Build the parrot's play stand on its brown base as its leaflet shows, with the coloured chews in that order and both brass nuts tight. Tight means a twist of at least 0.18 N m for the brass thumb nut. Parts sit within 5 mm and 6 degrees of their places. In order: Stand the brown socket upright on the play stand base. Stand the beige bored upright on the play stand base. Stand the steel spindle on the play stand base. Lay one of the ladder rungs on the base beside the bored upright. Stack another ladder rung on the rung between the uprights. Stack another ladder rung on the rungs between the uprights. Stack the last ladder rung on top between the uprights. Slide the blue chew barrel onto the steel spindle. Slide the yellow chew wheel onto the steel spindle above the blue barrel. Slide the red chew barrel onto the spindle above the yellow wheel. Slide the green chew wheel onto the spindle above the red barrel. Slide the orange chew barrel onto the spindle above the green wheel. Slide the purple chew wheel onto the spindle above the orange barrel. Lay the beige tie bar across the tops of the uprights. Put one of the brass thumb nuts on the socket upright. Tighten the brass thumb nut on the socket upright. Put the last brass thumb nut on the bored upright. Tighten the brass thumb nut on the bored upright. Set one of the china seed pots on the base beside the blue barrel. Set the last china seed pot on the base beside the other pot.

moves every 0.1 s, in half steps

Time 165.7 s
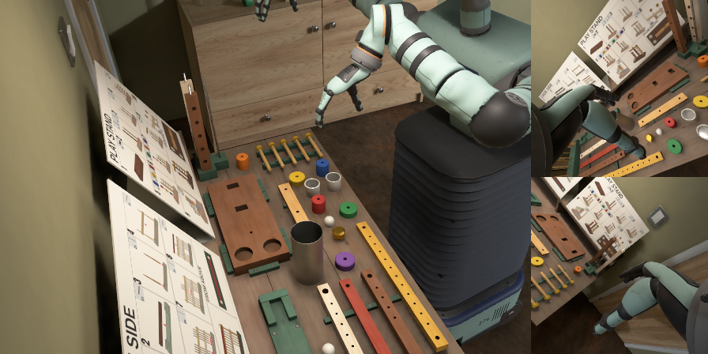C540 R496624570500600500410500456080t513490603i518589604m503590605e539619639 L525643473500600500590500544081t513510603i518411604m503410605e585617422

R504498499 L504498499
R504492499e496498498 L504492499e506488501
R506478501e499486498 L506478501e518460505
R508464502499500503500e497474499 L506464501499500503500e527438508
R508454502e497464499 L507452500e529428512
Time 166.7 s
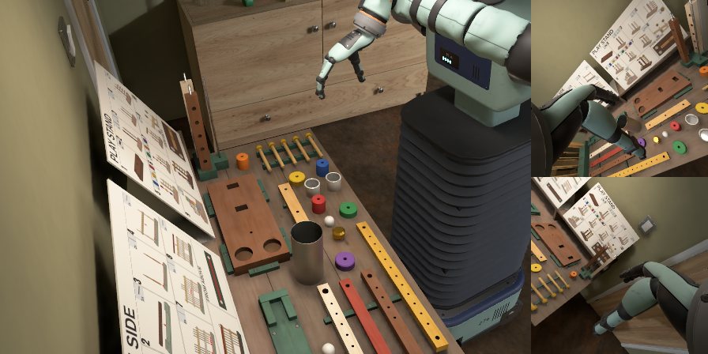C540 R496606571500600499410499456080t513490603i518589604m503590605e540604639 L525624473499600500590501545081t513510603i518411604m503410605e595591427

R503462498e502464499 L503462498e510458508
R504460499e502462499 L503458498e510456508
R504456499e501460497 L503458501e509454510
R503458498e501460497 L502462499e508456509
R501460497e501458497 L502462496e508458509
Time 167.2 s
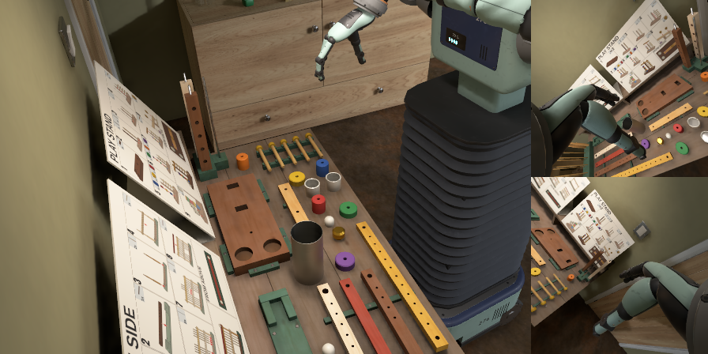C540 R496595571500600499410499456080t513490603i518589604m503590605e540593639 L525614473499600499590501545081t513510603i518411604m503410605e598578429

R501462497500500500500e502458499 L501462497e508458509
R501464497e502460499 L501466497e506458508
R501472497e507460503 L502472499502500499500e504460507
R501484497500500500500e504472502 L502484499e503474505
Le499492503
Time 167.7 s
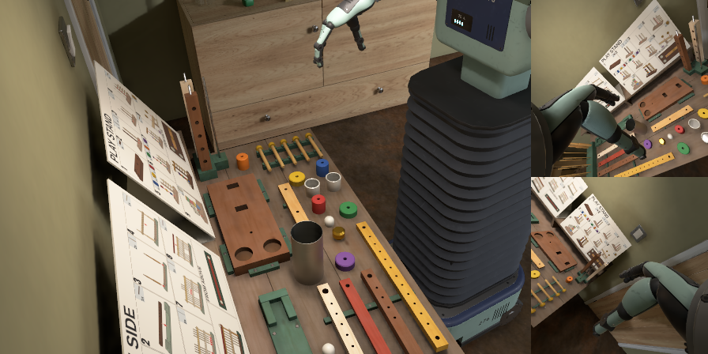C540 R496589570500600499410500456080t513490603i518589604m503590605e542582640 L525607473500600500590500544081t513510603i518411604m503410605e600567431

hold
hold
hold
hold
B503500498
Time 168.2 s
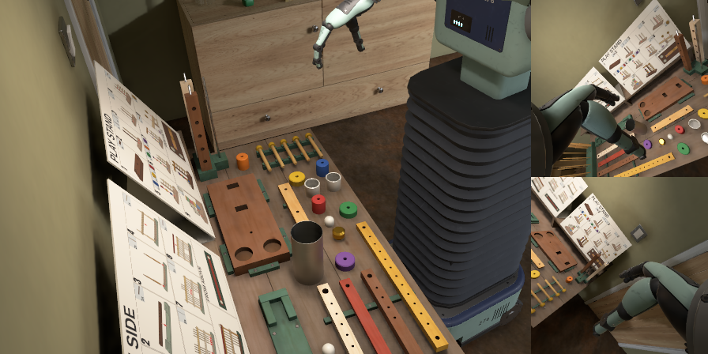C540 R495589570500600499410500456080t513490603i518589604m503590605e542583639 L524608473500600500590500544081t513510603i518411604m503410605e600567431

B514500492
L501498497 B528499484
B540499477
B548499473
B552498471
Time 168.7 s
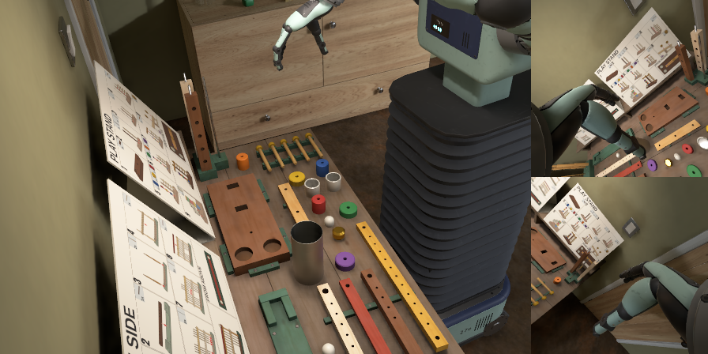C540 R480589572500600499407500463080t513490603i518589604m503590605e533583638 L502608473500600500593500537081t513510603i518411604m503410605e578567426

B552498471
B546498474
B536499479
B523499486
B510500494
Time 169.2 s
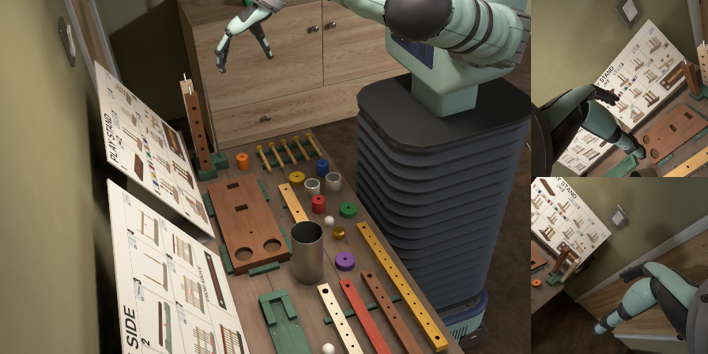C540 R465589576500600499405500470080t513490603i518589604m503590605e523582638 L479608475500600500595499530081t513510603i518411604m503410605e549566422

hold
hold
hold
hold
hold
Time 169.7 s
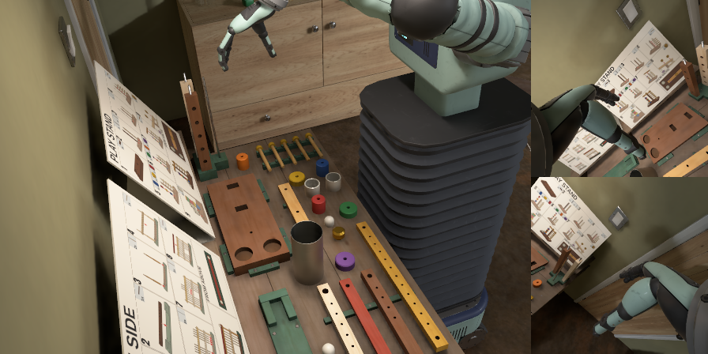C540 R466589576500600499405500470080t513490603i518589604m503590605e522583637 L479608475500600500595500530081t513510603i518411604m503410605e548567422

hold
hold
hold
hold
L504500499502502499500
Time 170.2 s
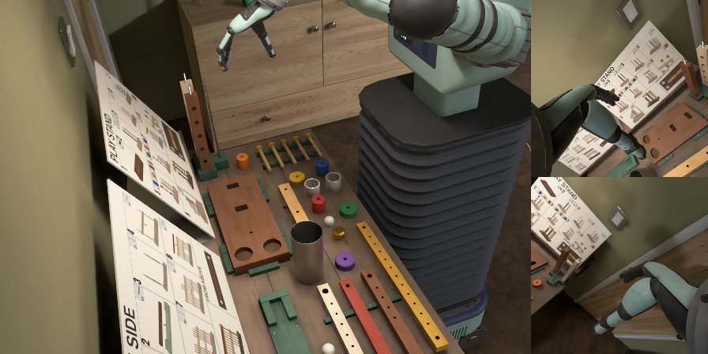C540 R466589576500600499405500470080t513490603i518589604m503590605e522582637 L480608475500600500595500530081t513510603i518411604m503410605e548567422

L503510501503504498500
L506518501506508494500e494526487
R501498497 L511526502510512491500e490540482
L517534503515514490500e494552473
L521538503518518490500e498560468
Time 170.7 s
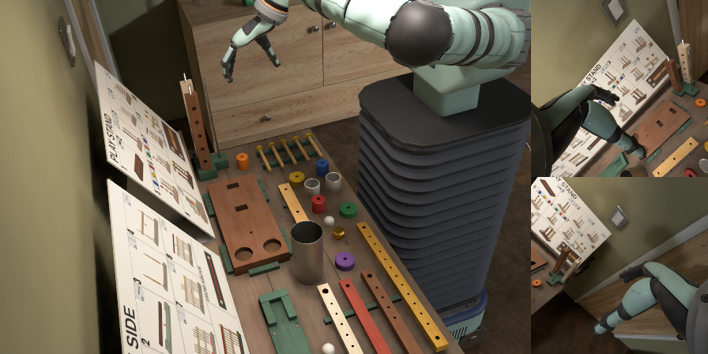C540 R465589576500600499405500470080t513490603i518589604m503590605e522583637 L482615477508599509598491519081t513510603i518411604m503410605e547575418

L524540500522520490500e501574463
L527542497524522489500e505582461
L528544491526522492500e517592457
L530542484528520495500e525596459
L535540477529520497500e539602457
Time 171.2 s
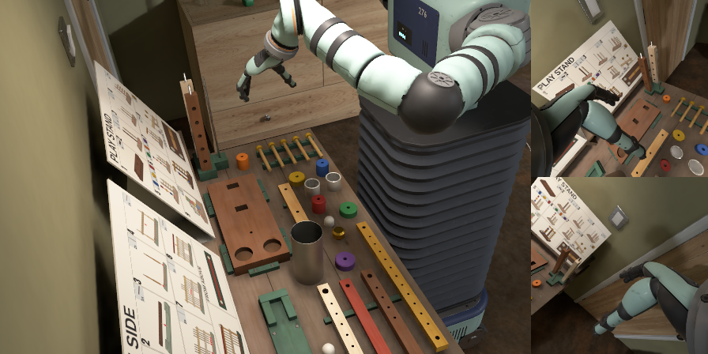C540 R465589576500600499405500470080t513490603i518589604m503590605e522582637 L489627475518594530598482496081t513510603i518411604m503410605e551597407

L538538467530518502500e551604461
L540538456529514504500e565604464
L542536448527510508500e577596467
L545536438522506512500e589590471
L549534433516504513500e598576477
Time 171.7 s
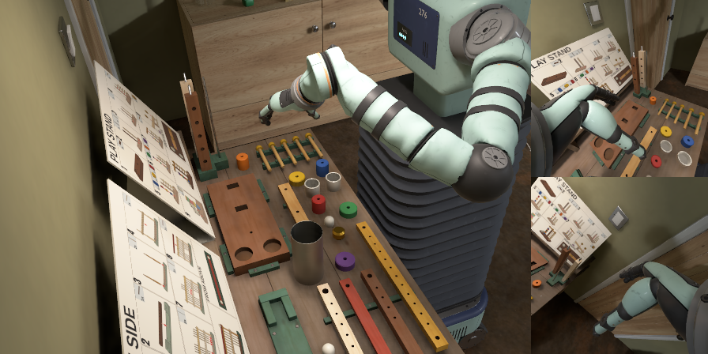C540 R466589576500600499405500470080t513490603i518589604m503590605e522583637 L499636464515586548598492483081t513510603i518411604m503410605e571624397

L554534430513500515500e606568486
L557532428507498517500e610554491
L562530427500496514500e610538496
L563526433495496513500
L564522438490496514500
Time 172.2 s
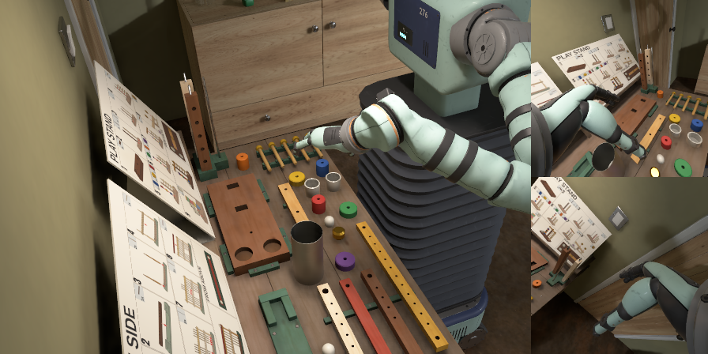C540 R466589576500600499405500470080t513490603i518589604m503590605e522583637 L516646443499586551598510486081t513510603i518411604m503410605e601637395

L563520443487496513500
L560516450485496510500e590492509
L557510456483498507500e578480508
L551506465482500505500e570478508
L546504471483500504500e559474509
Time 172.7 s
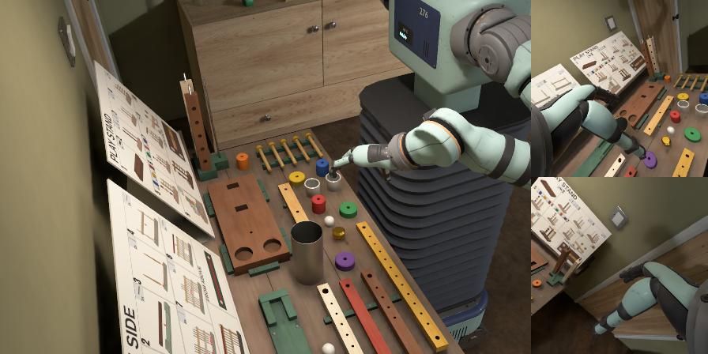C540 R466589576500600499405500470080t513490603i518589604m503590605e522583637 L531650430490592537598517486081t513510603i518411604m503410605e626635398

L539502479485502503500e549478508
L532502483487502502500e536478507
L523500487491502501500e527480504
L516498492493502500500e518486502
Le507490500
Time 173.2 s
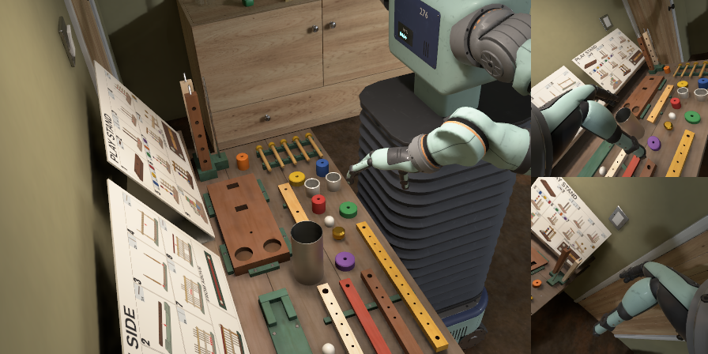C540 R466589576500600499405500470080t513490603i518589604m503590605e522583637 L537650426488595529597517483081t513510603i518411604m503410605e635630400

L504496499
hold
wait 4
L504494502
hold
hold
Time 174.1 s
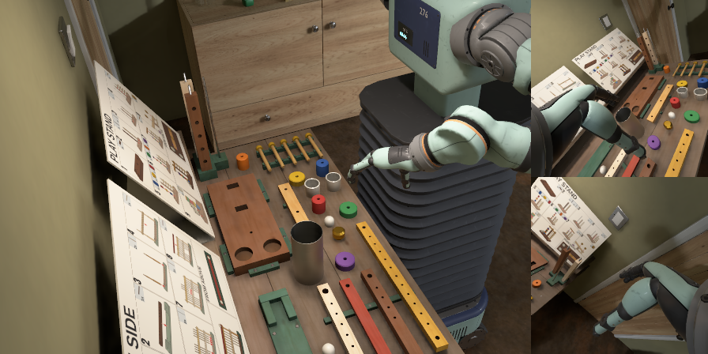C540 R466589576500600499405500470080t513490603i518589604m503590605e522583637 L538650426489595529597516483081t513510603i518411604m503410605e636629400

hold
R501500497499502498500
R493510486493506490500
R480526467485512478500
R469544444482520466500e446508459
R462562419483530456500e433502439
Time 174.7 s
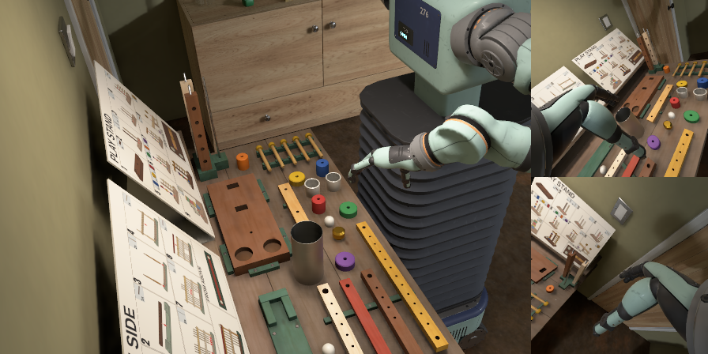C540 R462595568516598490403513478080t513490603i518589604m503590605e514584632 L538650426489595529597517483081t513510603i518411604m503410605e636629400

R461574396491540451500e421500416 L500498500
R466584381500550450500e418496393
R474590373513558455500e427486373
R483588379528566467500e441478359
R488578392540572485500e459470347
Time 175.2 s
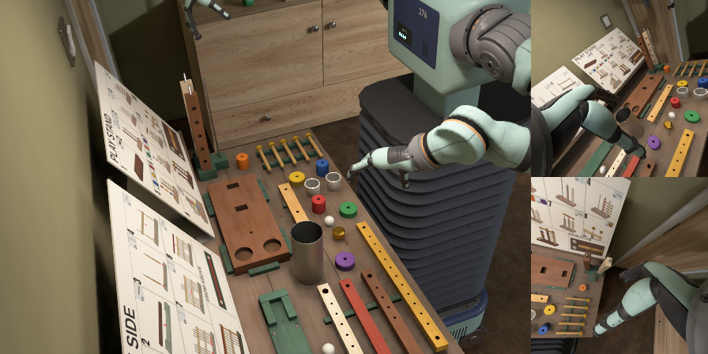C540 R454618536548585479419552527080t513490603i518589604m503590605e494581600 L538650426489595529597516483081t513510603i518411604m503410605e636629400

R487558412546572503500e482464348
R482536435546570522500e501464355
R479510454543564536500e518462365
R477490470536554543500
R479474480527542544500
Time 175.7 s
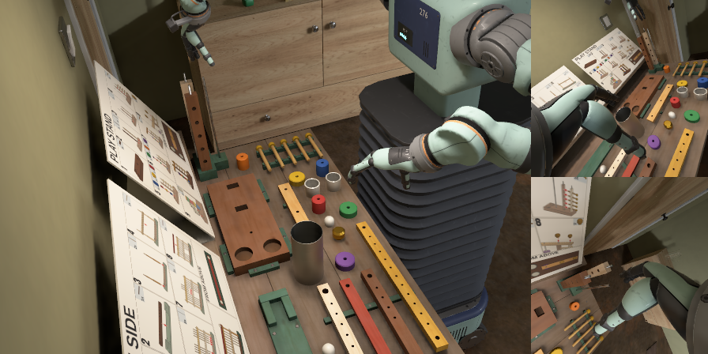C540 R448627519519598492450517585080t513490603i518589604m503590605e495572563 L538650426489595529597516483081t513510603i518411604m503410605e636629400

R485472488520530537500
R491480494511518524500
R497490499
hold
hold
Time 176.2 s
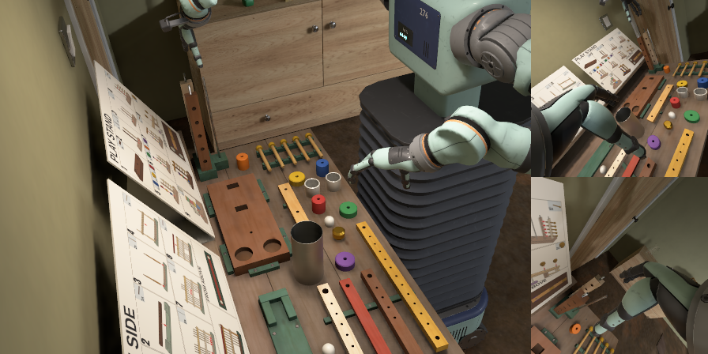C540 R444623517500600500462500592080t513490603i518589604m503590605e499570554 L538650426489595529597517483081t513510603i518411604m503410605e636629400

hold
hold
hold
R502496503
R503494505
hold
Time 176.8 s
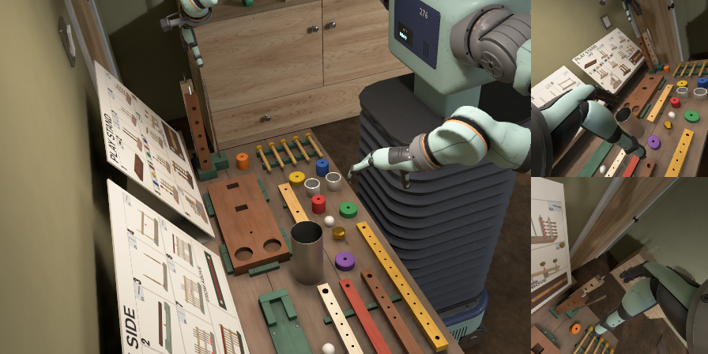C540 R445622517500600500461500592080t513490603i518589604m503590605e499570555 L538650426489595529597517483081t513510603i518411604m503410605e636629400

hold
R488520503501506502500t500501501i500499501m500498500
R475546502501510502500t500507501i500493501m500493500
R471566500500512500500t500511501i500488501m500488500
R474574501498512501500t500515501i500490500m500488500
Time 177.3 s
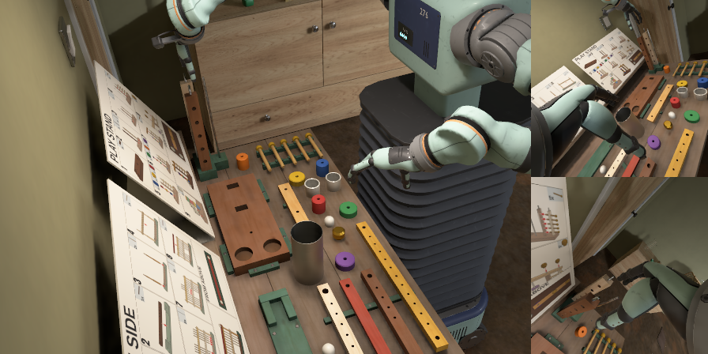C540 R439634517500600500469500595068t513498604i518578607m503580605e497578550 L538650426489595529597516483081t513510603i518411604m503410605e636629400

R482568502t500512500i500494499m500488500
R493552504501502502500t500512500i500493499m500488500
R501526504t500505500i500490500m500489500
R504506502498500501500t500505500i500491500m500495500
Rt500504500i500496500m500497500
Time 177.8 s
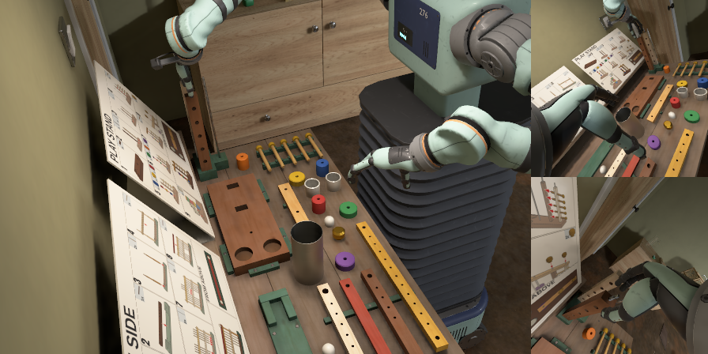C540 R437643517500600500471500596042t513511605i518566606m504566605e495586548 L538650426489595529597517483081t513510603i518411604m503410605e636629400

Ri500498500m500498500
Rt501515497i500491498m500493498
Rt500501500i500498500m500499500
Ri500501500
Rm500503501
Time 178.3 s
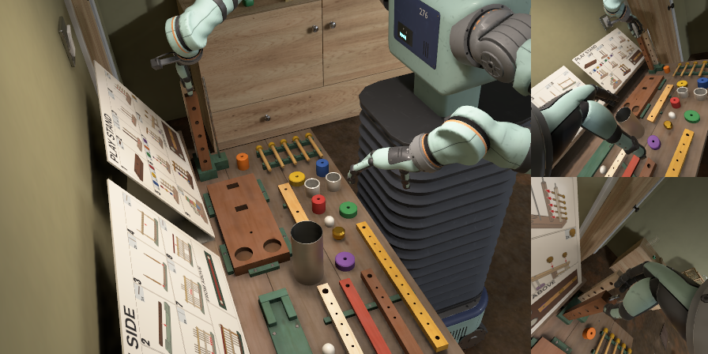C540 R437643517500600500471500596035t513516604i518563605m503563605e495586548 L538650426489595529597517483081t513510603i518411604m503410605e636629400

R502498503t500502500i500497500m500497500
R502510503t500505500i500495500m500495500
R502522503i500495500m500495500
R502526503t500505500i500495500m500495500
R502528503t500504500i500495500m500495500
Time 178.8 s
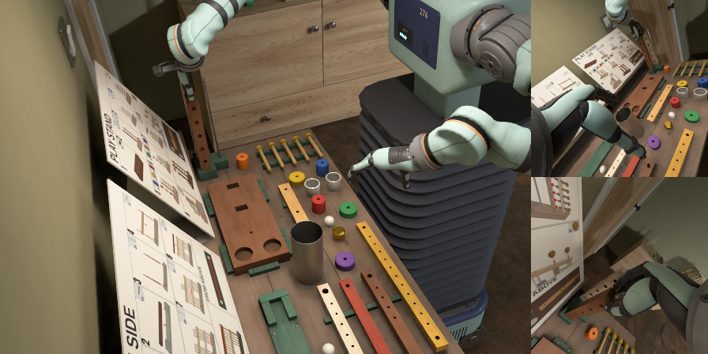C540 R437648517500600500471500596024t513521604i518557605m504557605e495589548 L538650426489595529597517483081t513510603i518411604m503410605e636629400

R501526502t500504500i500495500m500495500
R501524502t500504500i500495500m500495500
R502514503t500504500i500495500m500495500
Rt500504500i500495500m500495500
Rt500503499i500498499m500499499
Rt500510497i500495498m500498498
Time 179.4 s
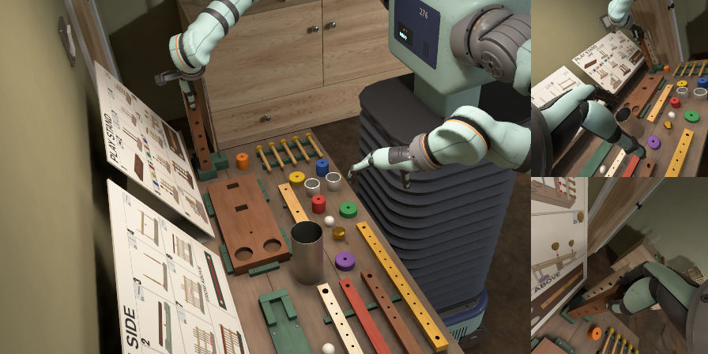C540 R437653517500600500471500596015t513524605i518551606m504551606e494592547 L538650426489595529597517483081t513510603i518411604m503410605e636629400

Rt501516495i500492497m500497498
Rt501517494i499490496m500495498
Ri499489496m500494498
R502494503
R502476503t502515495
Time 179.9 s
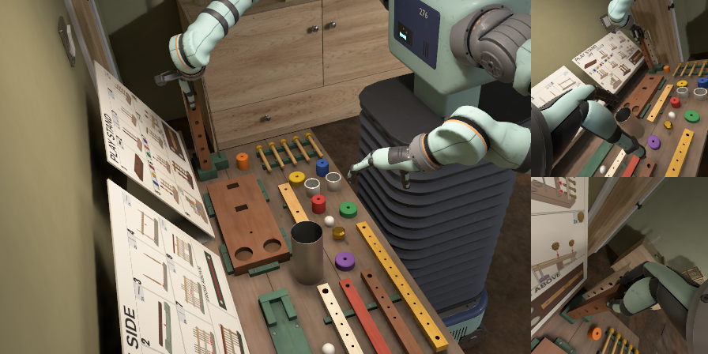C540 R437653517500600500471500596013t513526604i517551605m503552605e494592547 L538650426489595529597517483081t513510603i518411604m503410605e636629400

R502458503
R502450503
R504450502499498498500
R506462498499488498500
R509474492500478500500
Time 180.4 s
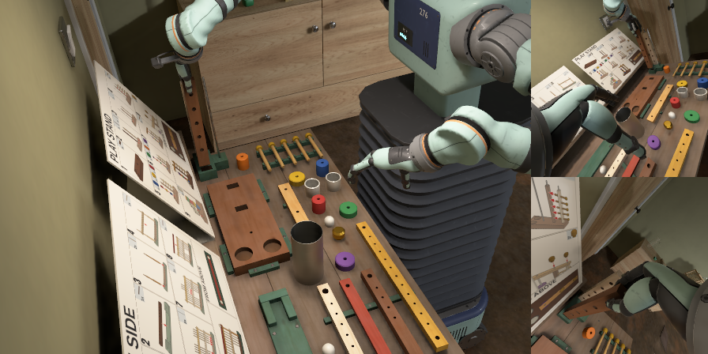C540 R437643517500600500469500595013t513526604i517551605m503551605e495585549 L538650426489595529597517483081t513510603i518411604m503410605e636629400

R511484488500472500500e505474514
R513492487500468500500
R513496487500464500500
R513496487500464500500
R513496487499464498500
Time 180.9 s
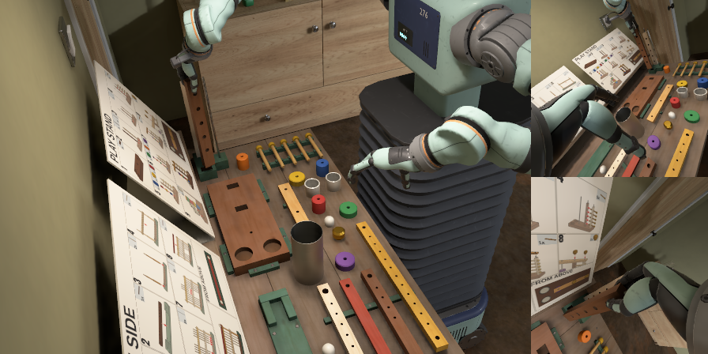C540 R440640512500600501442499582013t513526604i517551605m503551605e495579554 L538650426489595529597517483081t513510603i518411604m503410605e636629400

R513496487497462499500
R513496487498462501500
R513496487500464500500
R513496484499464498500
R513496484499462498500
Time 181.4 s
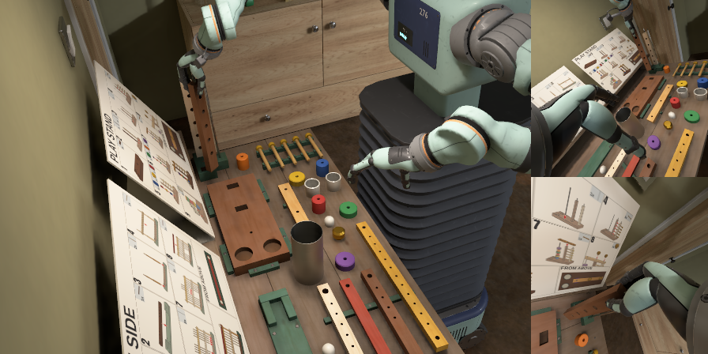C540 R444640507500600500415500553013t513526604i517551605m503551605e494578561 L538650426489595529597517483081t513510603i518411604m503410605e636629400

R513496487498462501500
R514498486498464501500
R513498487499464498500
R513496487499466498500t500515495
R507496493498478501500
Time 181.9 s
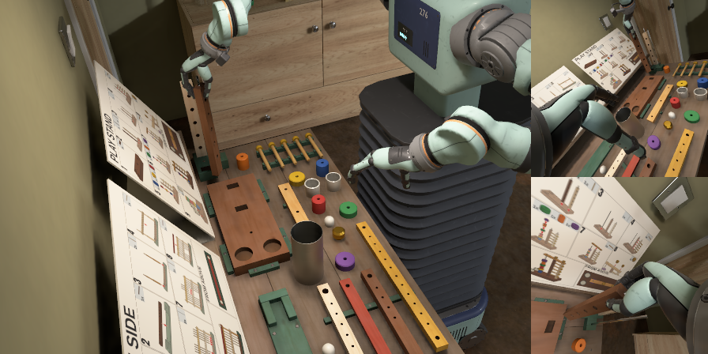C540 R447640502500600500402500521013t513526604i517551605m503551605e492579567 L538650426489595529597517483081t513510603i518411604m503410605e636629400

hold
R502496503
hold
R504496502500498500500
R507496496500484500500
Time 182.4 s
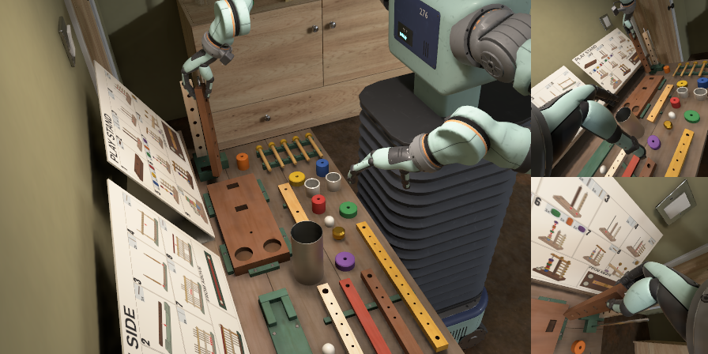C540 R447640502500600500401500517013t513526604i517551605m503551605e492579568 L538650426489595529597517483081t513510603i518411604m503410605e636629400

R509496489500470500500
R513496487499464498500
R514496486499462498500
R513496487498462501500
R512496485498462501500
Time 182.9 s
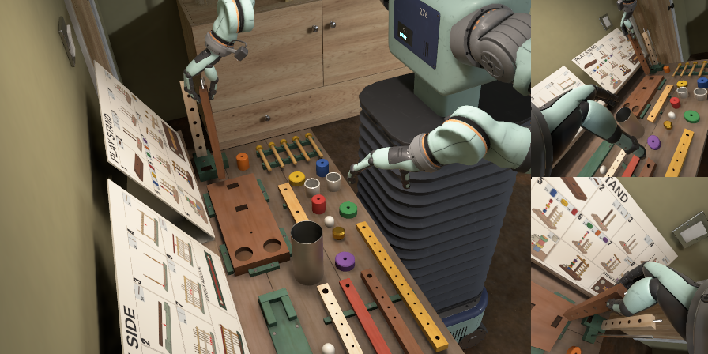C540 R450640498500600500401500484013t513526604i517551605m503551605e490582573 L538650426489595529597517483081t513510603i518411604m503410605e636629400

R512498485500462500500
R513498487499464498500
R514496486499464498500
R513496484498462501500
R513496487498462501500
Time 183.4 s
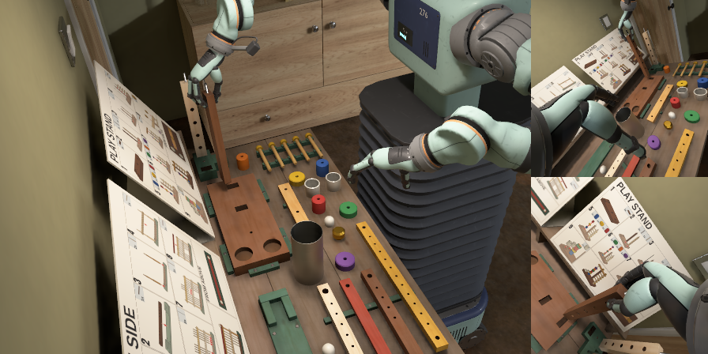C540 R453640493500600500413500451013t513526604i517551605m503551605e489586577 L538650426489595529597517483081t513510603i518411604m503410605e636629400

R513496487499462498500
R513496487499464498500e497514502
R513496484500464500500e498512501
R513496484500462500500e497518499
R513496487497462499500e495522496
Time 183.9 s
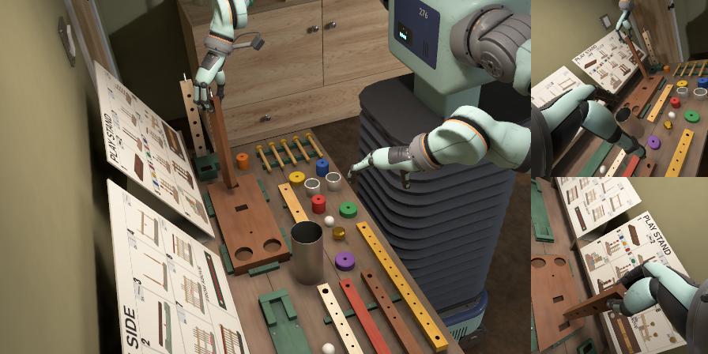C540 R456640488500600501436501423013t513526604i517551605m503551605e488590578 L538650426489595529597517483081t513510603i518411604m503410605e636629400

R513498487497462499500e496522493
R513498487500462500500
R513496484500464500500
R513496484500464500500
R513496487498462501500
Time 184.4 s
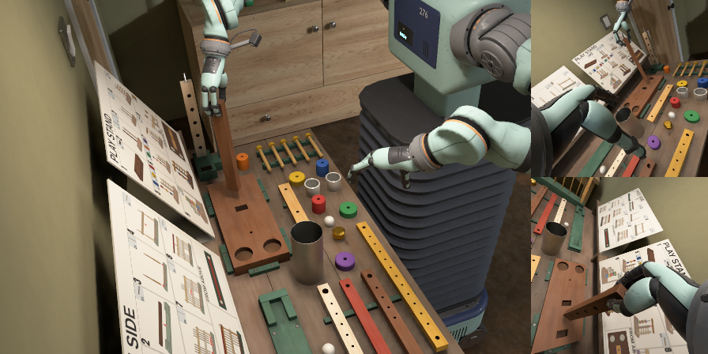C540 R459640483500600501467501406013t512526604i517551605m503551605e488596575 L538650426489595529597517483081t513510603i518411604m503410605e636629400

R513498487498462501500
R513496487500462500500
R513496487500462500500
R513496484500464500500
R513498484499464498500
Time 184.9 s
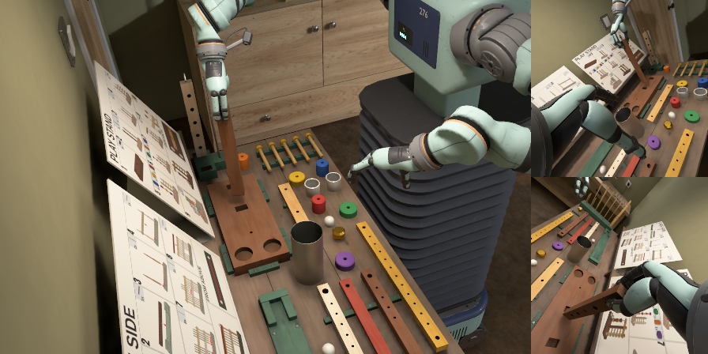C540 R462640478500600501502501400013t512526604i517551605m503552605e488602568 L538650426489595529597516483081t513510603i518411604m503410605e636629400

R513498487497466499500
R510498491498470501500
R510506493501476502500
R508516494500482500500
R505512497500490500500
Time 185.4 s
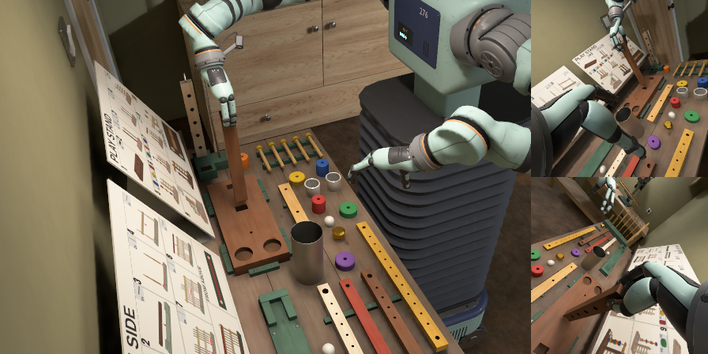C540 R465642475500600500528500404013t512526604i517551605m503552605e489606561 L538650426489595529597517483081t513510603i518411604m503410605e636629400

hold
hold
hold
hold
R501504504498500501500
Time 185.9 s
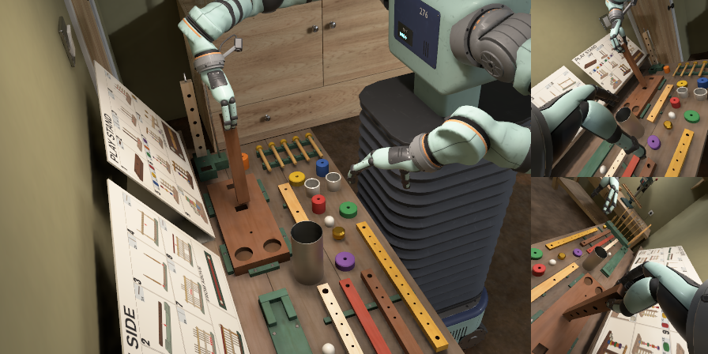C540 R465643474500600500529500404013t512526604i517551605m503552605e489606560 L538650426489595529597517483081t513510603i518411604m503410605e636629400

R501512504498502504500t502515495m501494497
R501514504498502504500
R501512504498500504500
R501506504
R501500504498500501500
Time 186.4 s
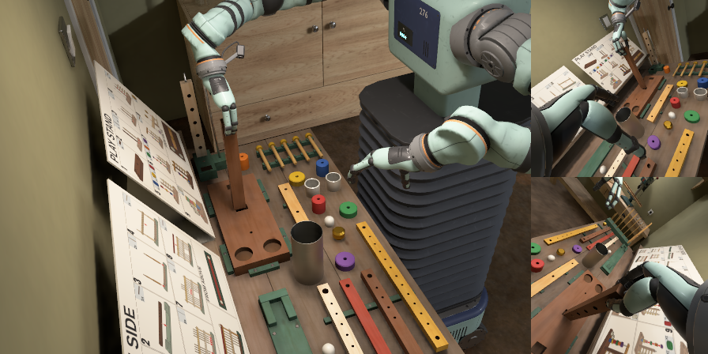C540 R465647475497600499529500404013t513526604i517551605m504551605e489609562 L538650426489595529597517483081t513510603i518411604m503410605e636629400

hold
hold
hold
hold
hold
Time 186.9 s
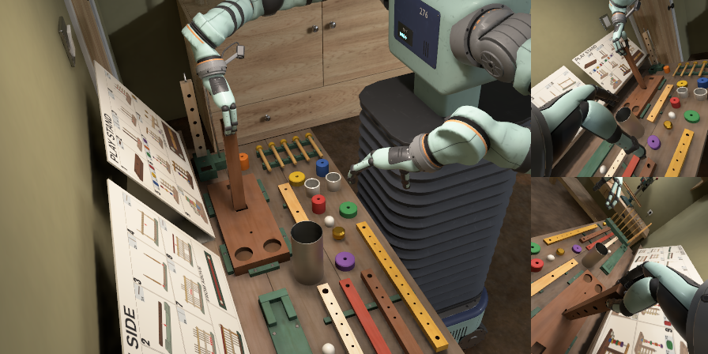C540 R464647475497600498529499404013t513526604i517551605m504551605e489609562 L538650426489595529597517483081t513510603i518411604m503410605e636629400

R505496504
R509496506
hold
hold
hold
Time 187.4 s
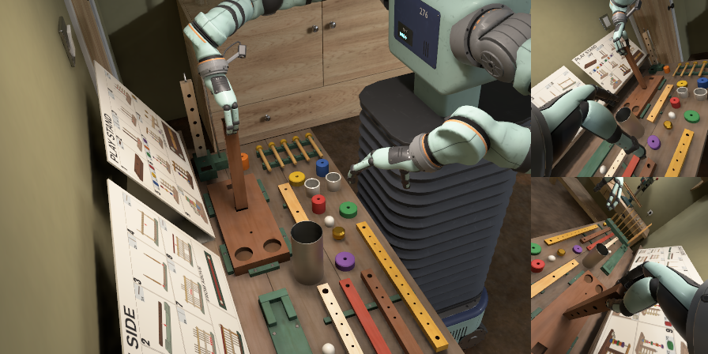C540 R465647475497600498529499404013t513526604i517551605m504551605e489609563 L538650426489595529597517483081t513510603i518411604m503410605e636629400

hold
hold
hold
hold
R498496501501500497500
